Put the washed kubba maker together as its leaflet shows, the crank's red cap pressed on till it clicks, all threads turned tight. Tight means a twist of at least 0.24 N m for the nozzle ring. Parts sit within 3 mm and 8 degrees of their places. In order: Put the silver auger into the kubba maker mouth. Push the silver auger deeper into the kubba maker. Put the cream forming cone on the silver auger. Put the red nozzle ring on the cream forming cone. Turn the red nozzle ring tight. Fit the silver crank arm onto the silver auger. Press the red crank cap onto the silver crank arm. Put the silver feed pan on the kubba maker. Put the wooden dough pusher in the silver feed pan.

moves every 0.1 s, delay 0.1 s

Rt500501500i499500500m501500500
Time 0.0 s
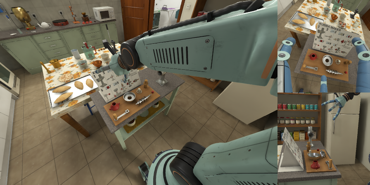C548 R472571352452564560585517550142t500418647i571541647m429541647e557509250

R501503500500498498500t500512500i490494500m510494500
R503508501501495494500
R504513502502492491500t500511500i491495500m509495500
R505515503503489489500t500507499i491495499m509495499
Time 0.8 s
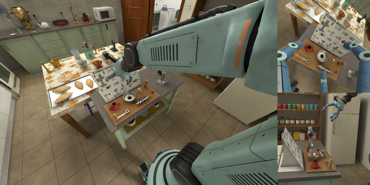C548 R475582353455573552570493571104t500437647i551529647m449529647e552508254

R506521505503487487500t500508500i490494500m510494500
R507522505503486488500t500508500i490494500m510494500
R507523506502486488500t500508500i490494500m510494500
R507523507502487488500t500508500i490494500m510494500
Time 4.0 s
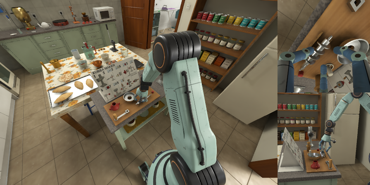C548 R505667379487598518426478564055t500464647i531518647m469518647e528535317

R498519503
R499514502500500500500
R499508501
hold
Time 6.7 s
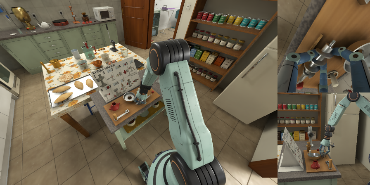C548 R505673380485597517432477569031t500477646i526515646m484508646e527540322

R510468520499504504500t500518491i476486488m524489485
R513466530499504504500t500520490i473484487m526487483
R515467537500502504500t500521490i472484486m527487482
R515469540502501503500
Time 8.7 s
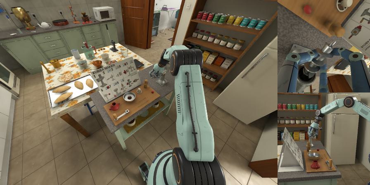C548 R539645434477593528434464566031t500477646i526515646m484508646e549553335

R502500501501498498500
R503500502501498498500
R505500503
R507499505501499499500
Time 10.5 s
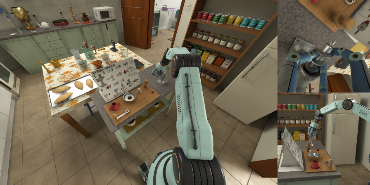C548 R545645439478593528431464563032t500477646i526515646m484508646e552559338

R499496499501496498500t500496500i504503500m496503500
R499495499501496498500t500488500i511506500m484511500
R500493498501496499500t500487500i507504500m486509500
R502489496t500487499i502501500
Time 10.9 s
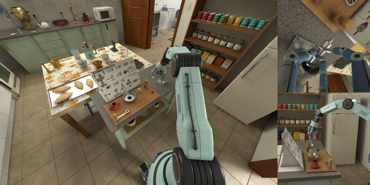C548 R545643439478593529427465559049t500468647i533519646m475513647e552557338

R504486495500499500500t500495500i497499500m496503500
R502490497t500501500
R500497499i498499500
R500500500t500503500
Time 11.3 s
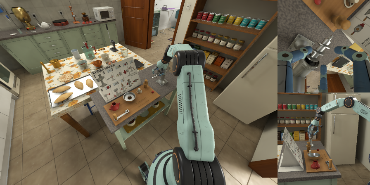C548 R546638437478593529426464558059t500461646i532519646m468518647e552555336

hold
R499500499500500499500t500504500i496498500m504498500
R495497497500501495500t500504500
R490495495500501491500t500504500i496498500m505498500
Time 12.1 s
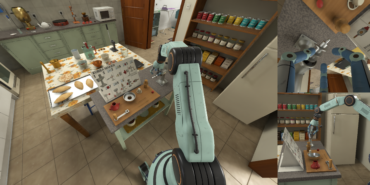C548 R541637434495595529423478559045t500469646i526516646m474515647e544550333

R482505491502500482500t500504500i496497500m504497500
R482507491502499483500t500504500m504498500
R482509491503499483500t500504500i496498500m505498500
R483509490503499482500t500504500i496498500m505498500
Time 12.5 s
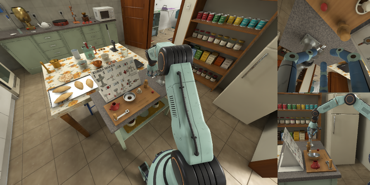C548 R533640430523591533419499559034t500474646i522513646m479512647e532548330

R485511491504499482500t500504500i496498500m504498500
R488512492504498483500t500504500i496498500m504497500
R490513493504498483500t500504500i496498500m504497500
R492513494505498483500t500504500i496498500m504497500
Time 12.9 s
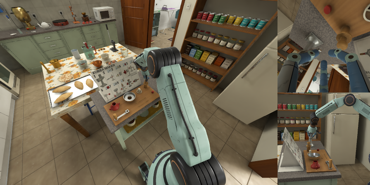C548 R528644427542582539420514558025t500479646i518511646m483510647e524550329

R494514495505497483500t500504500i496497500m505497500
R496513496506497483500t500504500i496497500m505498500
R498513498506497483500t500504500i496497500m505498500
R499513500506497484500t500504500i496498500
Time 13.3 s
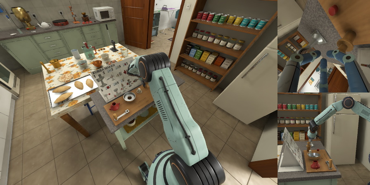C548 R526649425561563548423531556013t500484646i513507647m489506647e515558331

R501513501507497484500t500504500i496498500
R503511501507497484500t500504500m501499500
R505509502507497485500t500504498i494496497m507496496
R505508503507497487500t500502500i499499500m500499500
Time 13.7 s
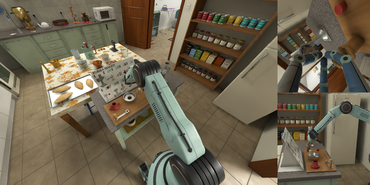C548 R527653426571542556430543557005t500489646i509505647m491505647e510568334

R504506503505498490500t500504498i494496496m506496496
R504504503504499493500t500508496i489494493m511494493
R503502503502499496500t500500501i501501501m498501501
hold
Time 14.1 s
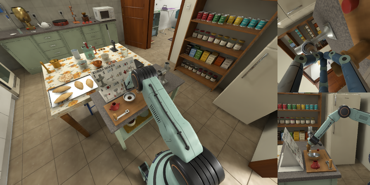C548 R529655427574528561434548558000t500492645i506503645m494503645e509574335

hold
hold
R506497503501501500500
R512495507
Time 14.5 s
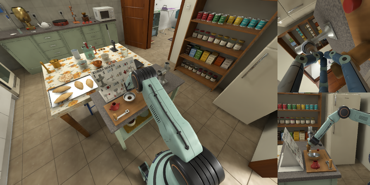C548 R529655427574528561434548558003t500490647i508504647m492505647e509574335

R515494508501501500500
R514493507
R512490504
R511487502
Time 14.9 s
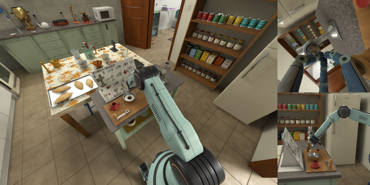C548 R535652431575527560435547560004t500490647i508505647m492506647e513572336

R513490505m500499500
R514496509
R514499511
R512499510
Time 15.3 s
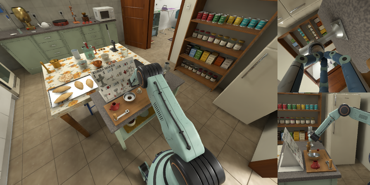C548 R541649433575527560435547560003t500491646i508505647m492505647e516571338

R507500505t500499500
R502500501m499499500
Rm499498499
hold
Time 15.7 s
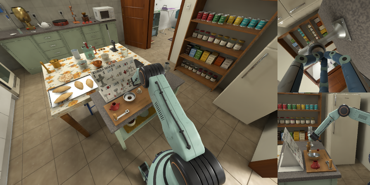C548 R543649435575527560435547560004t500490646i508505647m492506646e517572338

R501500501
R507500506
R514499511m500497500
R518499513
R517500513t500499501
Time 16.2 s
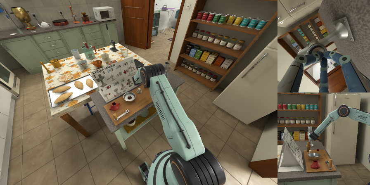C548 R548649439575527560435547560004t500490646i508505647m492505646e520573340

R516500513
R513500511
R508500506
Rt500499501
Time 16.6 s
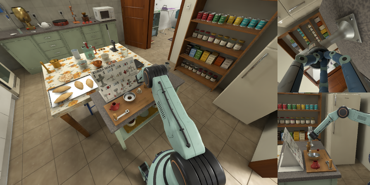C548 R553648443575527560435548560003t500491646i508505647m492505646e523575342

hold
Rt500498501
R503500502t500492501i505503500m493500500
R501500500t500480501i514508500m482506500
R497500497t500476501m480508500
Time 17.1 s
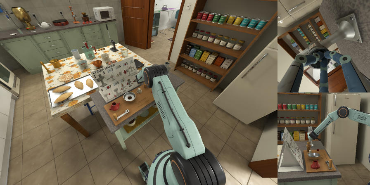C548 R553649443575527560435548560010t500487645i512507647m489506646e523575341

R489499491500500501500t500477501m480509500
R482499485498501503500t500490500m490506500
R481495485496501508500t500498500m501502500
R482491487494501513500t500506500m505500501
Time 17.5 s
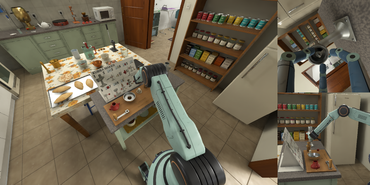C548 R546648438574533559433545559044t500467646i522513647m472514646e520570338

R481489487492501515500t500507500m506499501
R478489486492500516500
R476490485492499516500
R474491485492499516500
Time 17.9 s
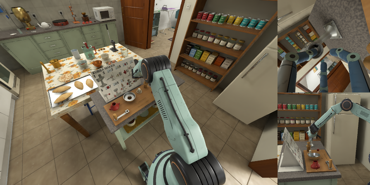C548 R537644432564555554424535554036t500474646i522513647m477513647e520557332

R472494484492499516500
R472497483492498516500
R470500483492497516500
R469503483493497516500
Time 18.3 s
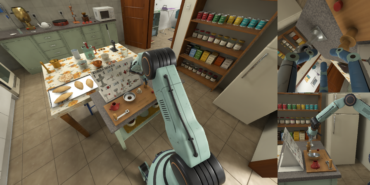C548 R524643424547574548415522548036t500474646i522513647m478513647e520548326

R470508484493497516500
R472511485493498516500
R474515486493498517500
R476518488494498517500
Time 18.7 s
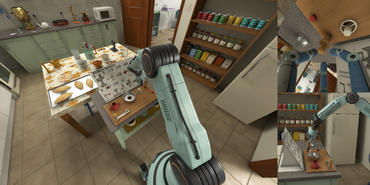C548 R511648417526587542410506543036t500474646i522513647m478513647e521544324

R482520491495499515500
R487521493495500514500
R492519496496501511500
R495517498498501507500
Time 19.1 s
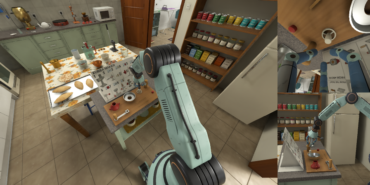C548 R504657413508593535410491543036t500474646i522513647m478513647e522546325

R498510499499500504500
R500504499
hold
hold
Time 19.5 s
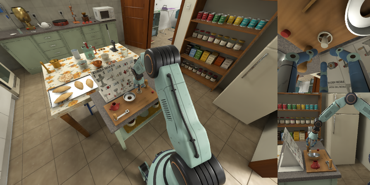C548 R503660413505594535411488543036t500474646i522513647m478513647e522547326

R500509500499500500500
R501518500
R501523501
R500523500
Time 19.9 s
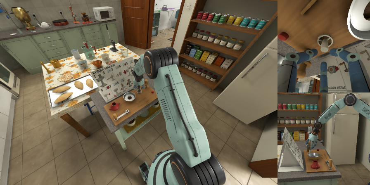C548 R503666413505594534411489544036t500474646i522513647m478513647e522551329

R500520499
R500514500
R500507500
hold
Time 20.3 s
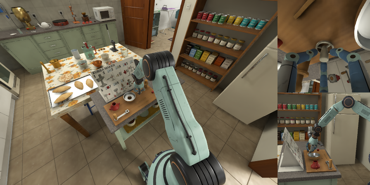C548 R503672413505594534411489544036t500474646i522513647m478513647e521554331

R500500500499500500500
R500500500
hold
Rt500504500i495498500m505497500
hold
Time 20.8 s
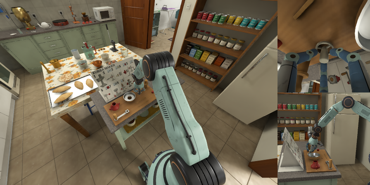C548 R503673413505594533411489544036t500474646i522513647m478513647e521555331

Rt500504500i495497500
Rt500504501i495497500m505497500
Rt500504500i495497500m505497500
Rt500505500i495497500m505497500
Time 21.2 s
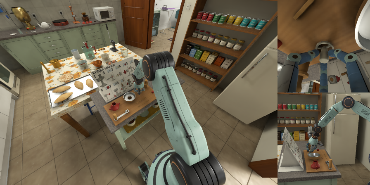C548 R503673413505594533411489544025t500479646i517510647m483510647e521555331

Ri497498500m503498500
Rt500507497i492495495m509495495
Rt500513494i484490490m517490490
Rt500518491i478487485m523487485
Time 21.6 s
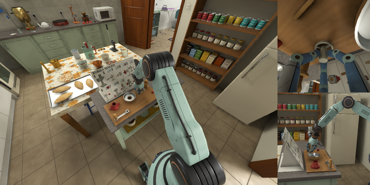C548 R503672413505594533411489544019t500482647i515509647m485509647e521555331

Rt500517491m521488486
hold
Ri480488487
hold
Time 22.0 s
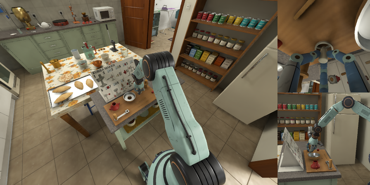C548 R503672413505594533411489544017t500483646i514508646m487508646e521555331

hold
R501492499501500495500
R503483497502499490500
R505479496503498486500
R507478495503497483500
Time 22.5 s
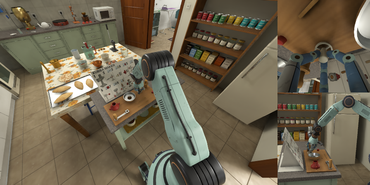C548 R505668412514593535410497543016t500483646i514508646m487508646e519551328

R509478495503497482500m518488488
R511478495503497481500
R512478496504496481500
R512479497504495482500
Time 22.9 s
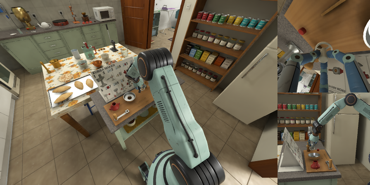C548 R510658410535584541410519539016t500483646i514508646m487508646e515548324

R513480499503495482500
R513482501503495481500
R513485504504495482500
R514487506504494482500
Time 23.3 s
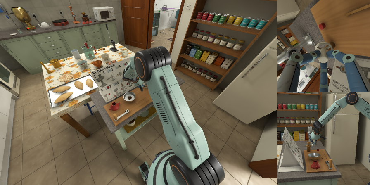C548 R516649411553570549415541533016t500483646i514508646m487508646e513547322

R515489508504494482500
R515491510504494482500
R515494512504493482500
R516497513504493483500
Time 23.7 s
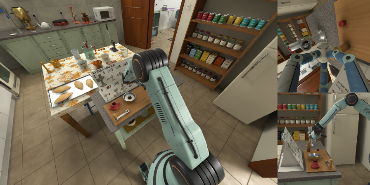C548 R522643415564551558425560529016t500483646i514508646m487508646e512551324

R517499515505493483500i481487487
R517501516505492483500
R518504517505492483500
R518505517505492484500
